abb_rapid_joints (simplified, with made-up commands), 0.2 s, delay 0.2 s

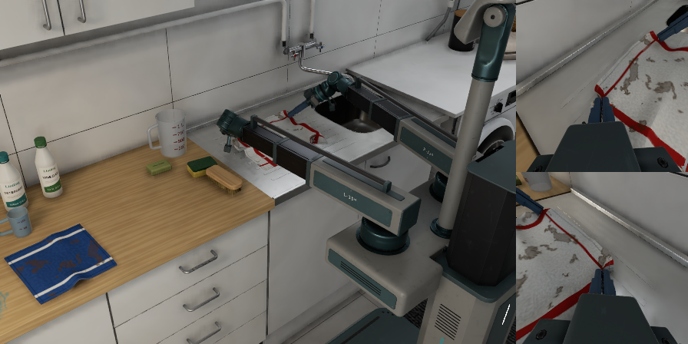R joints 12 134 134 44 -65 -66, 835 -191 35, 55 52 -66, 69 -73 0, 2. L joints 4 126 134 41 -61 -61, 835 91 35, 53 -54 -66, -71 -70 0, 2. Torso joints 548. Camera -625 1175 1073, 65 -53 -55, -63 -78 0
T_ROB_R: MoveAbsJ [12.4,134.1,134.1,43.6,-64.9,-66.0], v10, fine, tool0;
T_ROB_R: g_MoveTo 2.0;
T_ROB_L: MoveAbsJ [4.3,125.9,133.9,41.5,-61.0,-61.0], v10, fine, tool0;
T_ROB_L: g_MoveTo 2.0;
Set_torso [548.3];

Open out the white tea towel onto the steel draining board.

T_ROB_R: MoveAbsJ [11.6,145.5,145.5,39.7,-65.6,-63.8], v300, fine, tool0;
T_ROB_R: g_MoveTo 0.1;
T_ROB_L: MoveAbsJ [3.6,137.3,145.3,37.5,-61.8,-58.5], v300, fine, tool0;
T_ROB_L: g_MoveTo 1.2;
